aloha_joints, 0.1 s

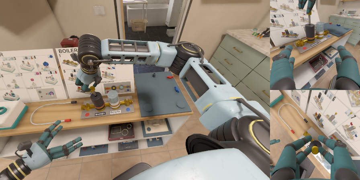R joints 91 26 -81 101 -107 79 -43, 522 3 196, 40 23 -89, 48 -88 -2, 14, tips 18 -15 131, 19 15 131, -19 16 132, -19 -16 131. L joints -28 17 15 135 83 -67 30, 380 147 99, 50 -81 -31, -85 -52 0, 112, tips 19 66 131, 19 -66 131, -19 -66 131, -19 66 131. Torso joints 698. Base. Head -27 49. Camera 122 -35 545, 59 -30 -75, -45 -89 0
[-0.488, 0.293, 0.264, 2.357, 1.445, -1.165, 0.532, 1.00, 0.019, 0.066, 0.131, 0.019, -0.066, 0.131, -0.019, -0.066, 0.131, -0.019, 0.066, 0.131, 1.585, 0.459, -1.416, 1.769, -1.867, 1.381, -0.743, 0.13, 0.018, -0.015, 0.131, 0.019, 0.015, 0.131, -0.019, 0.016, 0.132, -0.019, -0.016, 0.131, 0.698, 0.000, 0.000, 0.000, -0.469, 0.851]

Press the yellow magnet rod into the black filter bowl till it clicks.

[-0.489, 0.293, 0.264, 2.357, 1.446, -1.165, 0.532, 1.00, 0.019, 0.066, 0.131, 0.019, -0.066, 0.131, -0.019, -0.066, 0.131, -0.019, 0.066, 0.131, 1.556, 0.463, -1.435, 1.770, -1.891, 1.354, -0.741, 0.13, 0.018, -0.015, 0.131, 0.019, 0.016, 0.131, -0.019, 0.002, 0.127, -0.019, -0.002, 0.126, 0.698, 0.000, 0.000, 0.000, -0.469, 0.851]
